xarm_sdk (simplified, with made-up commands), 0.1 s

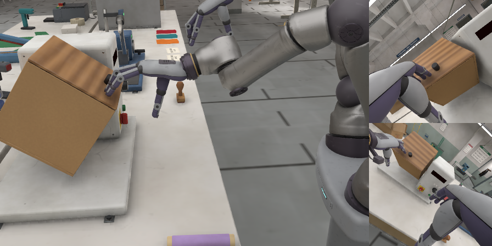R 482 -139 1168, 0 0 -100, 98 22 0, 106, tips 16 -12 136, 28 115 137, 5 116 138, -18 116 134. L 644 192 1093, 56 13 -82, -80 -18 -58, 106, tips 17 13 136, 29 -116 136, 5 -121 136, -18 -116 134. Camera 370 1065 1451, 15 -89 -42, -99 -15 -3
right.set_servo_cartesian([481.9, -138.6, 1167.6, 180.0, -0.1, 102.4])
right.set_gripper_position(850)
right.move_thumb(16.4, -12.2, 135.7)
right.move_index(28.4, 114.7, 137.3)
right.move_middle(5.5, 115.8, 137.9)
right.move_ring(-17.6, 115.8, 133.9)
left.set_servo_cartesian([643.9, 192.2, 1093.1, -144.9, 0.1, -77.2])
left.set_gripper_position(850)
left.move_thumb(16.5, 12.5, 135.6)
left.move_index(28.6, -116.3, 136.4)
left.move_middle(5.5, -120.6, 136.4)
left.move_ring(-17.7, -116.3, 133.7)

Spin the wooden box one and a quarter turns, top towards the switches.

right.set_servo_cartesian([482.3, -138.5, 1167.4, 180.0, 0.0, 102.4])
left.set_servo_cartesian([637.4, 190.7, 1026.6, -149.3, 0.1, -77.2])
left.move_thumb(16.5, 12.1, 135.8)
left.move_index(27.7, -112.6, 137.8)
left.move_middle(5.5, -112.8, 138.5)
left.move_ring(-17.6, -116.0, 133.8)
